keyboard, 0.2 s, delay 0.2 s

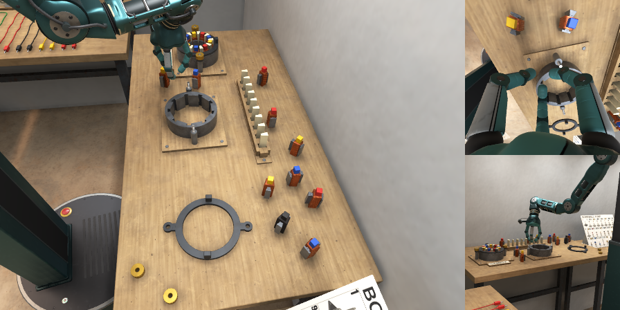R -151 538 743, 1 100 0, 85 -1 -53, 27, tips 0 -22 153, 19 11 152, -19 11 152. Base. Camera 665, 4 78 62, 100 -5 0

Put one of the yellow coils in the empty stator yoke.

> a11 f2 w20 e4
